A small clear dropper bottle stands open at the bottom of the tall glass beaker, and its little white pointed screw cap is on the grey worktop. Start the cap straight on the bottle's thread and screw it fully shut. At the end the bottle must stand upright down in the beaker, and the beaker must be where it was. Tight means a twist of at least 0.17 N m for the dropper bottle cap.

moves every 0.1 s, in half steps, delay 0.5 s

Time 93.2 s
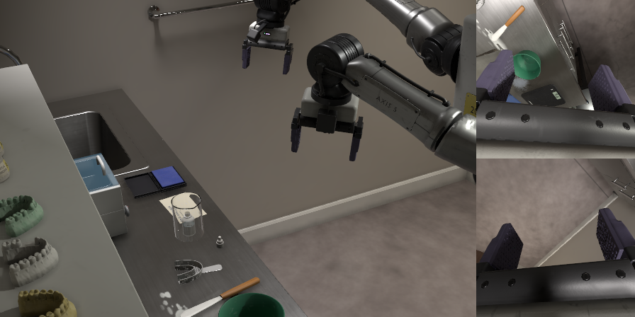C528 R510641627488599493404490526094e572595690 L532636502493599512597510477094e598620454

hold
B500499506
B500496520
B500492538
B500488553
B499487561
B498487561
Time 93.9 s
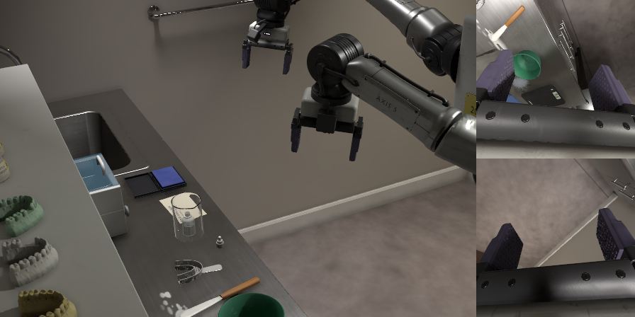C528 R509641626488599493404490525094e571594689 L532636502493599512597510478094e599620453

B499489553
B499492539
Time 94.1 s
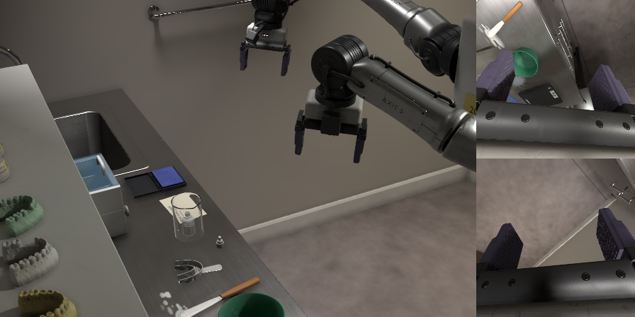C528 R506641620488599492403490520094e564595686 L535636497492599511598510483094e604620452

B499496520
hold
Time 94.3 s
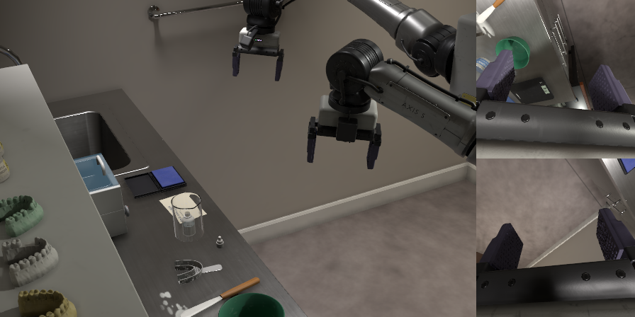C528 R501641609489599491401490511094e553594680 L541636489491599511599510492094e614620451

hold
hold
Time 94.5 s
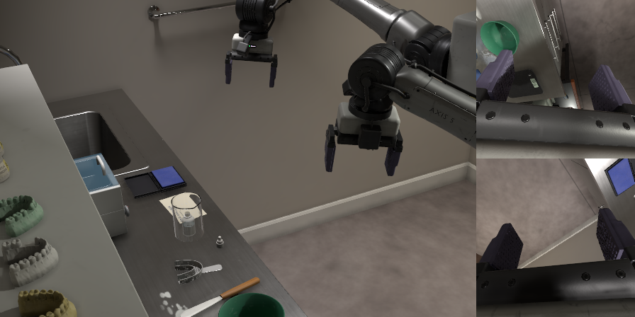C528 R497642597490599490401490502094e544594674 L549636481490599510600510501094e623620450

hold
hold
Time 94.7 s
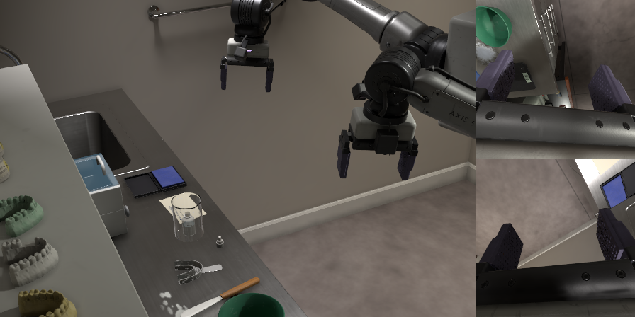C528 R497641594490599490401490499094e540594671 L551636479490599510599510504094e628620450

R499518507494492514493
R499536513490484530485
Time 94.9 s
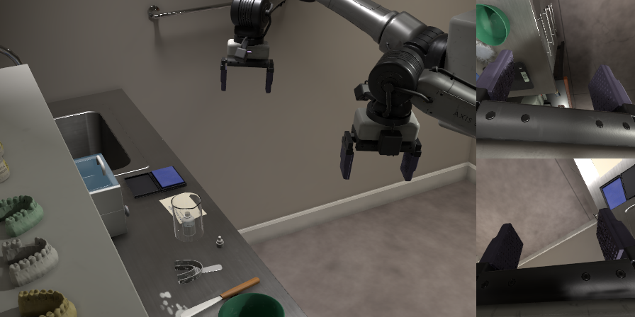C528 R497641594490599490401490500094e540594671 L551636480490599510599510503094e627620450

R504552518490480532500
R506560523493480530479
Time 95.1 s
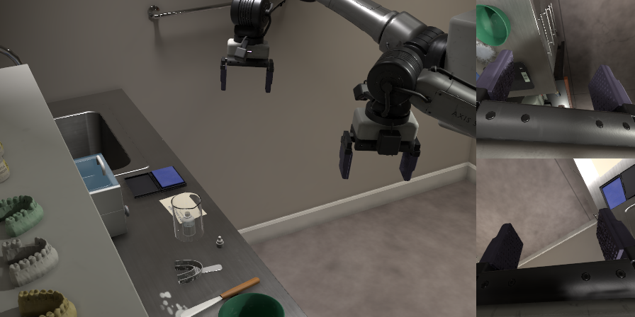C528 R497641594490599490401490500094e540594671 L551636480490599510599510503094e627620450

R507568521497480523500
R510574521503480517500e504700513 Le500502500
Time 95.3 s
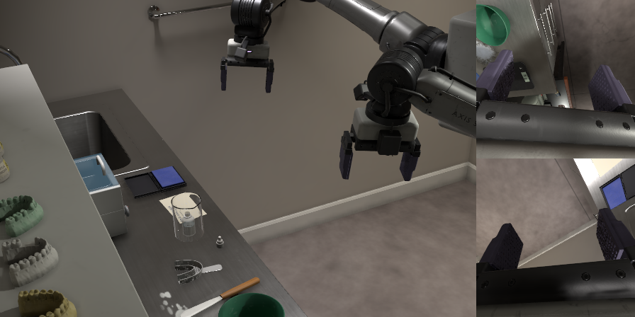C528 R496643595486598488401486498094e540597673 L551636479490599509599510503094e627620450

R510580524507480510493
R507594521513478504500
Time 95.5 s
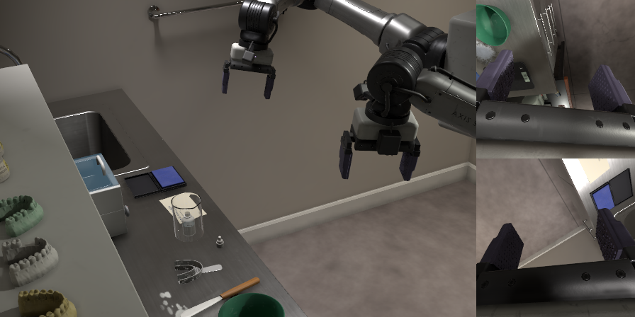C528 R497648597475595483404474491083e542607679 L551636480490599510599510503094e627620450

R501602504516476501492
R494586486513478501500e496480501
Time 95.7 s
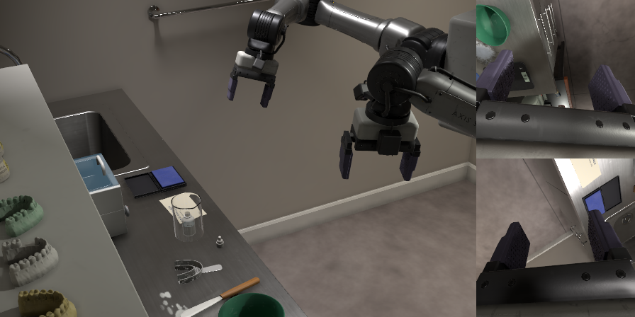C528 R497655599468593479408465485072e542627684 L551636480490599510599510503094e627620450

R489556472508482503500e480466491
R486540466506484503500e477508477
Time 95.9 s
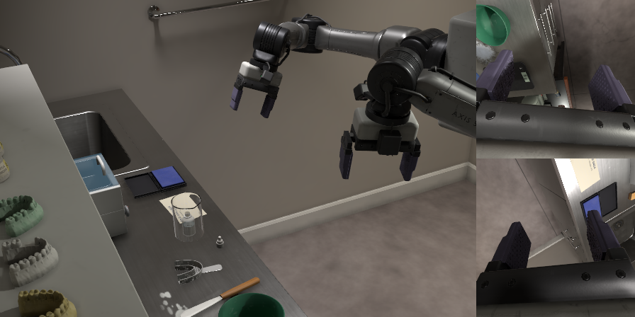C528 R498663601466592478411461477064e543646684 L551636479490599510599510503094e627620450

R483538457506484503493e479570456
R478542435507480504500e473610425
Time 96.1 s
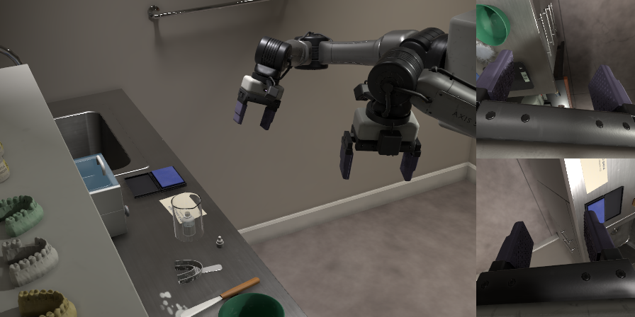C528 R499674602467592480413462467056e545652684 L551636480490599510599509503094e627620450

R469538409508474506496e464608398
R464534395510470504500
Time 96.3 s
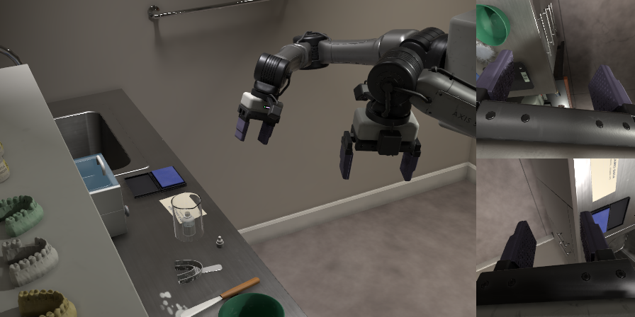C528 R498681599468593481416463460056e543648683 L551636480490599510599510503094e627620450

R462528394511470503500
R464526395516472496500
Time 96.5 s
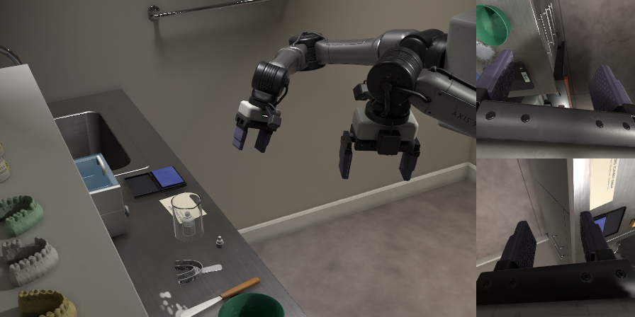C528 R496685595468593481419463454049e541654679 L551636480490599510599510503094e627620450

R465528397518472487500
R468528399520474480500
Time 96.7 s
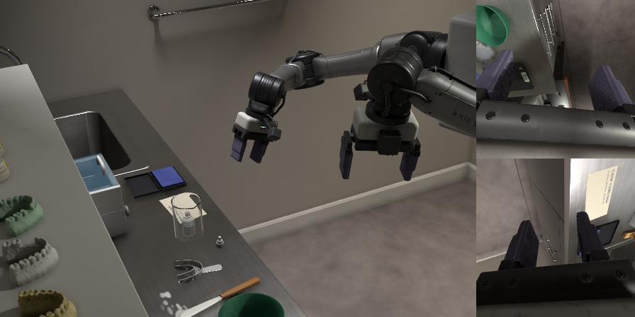C528 R493689586468593481425463446045e537666668 L551637480490599509600509503094e627620450

R471528405521476476500
R476526419521476473500
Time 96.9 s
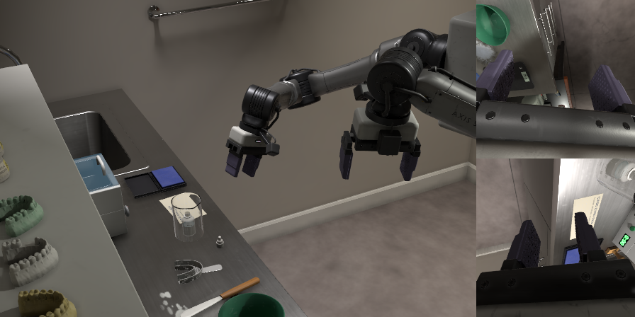C528 R489693575469593482432465436045e533673656 L551636480490599509599509503094e627620450

R482522436519478473500
R487516456511486480500
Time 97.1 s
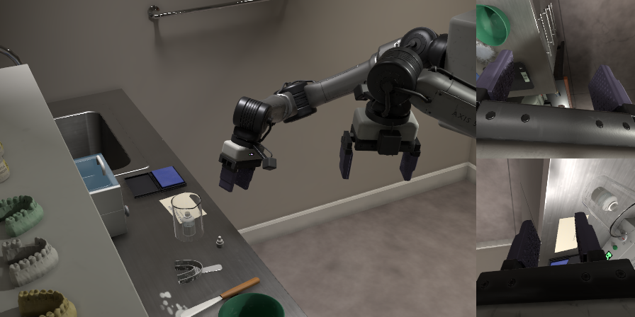C528 R485695564475596485437472427045e528675642 L551636480490599509599509503094e627620450

R490512470506494489500
R496508487
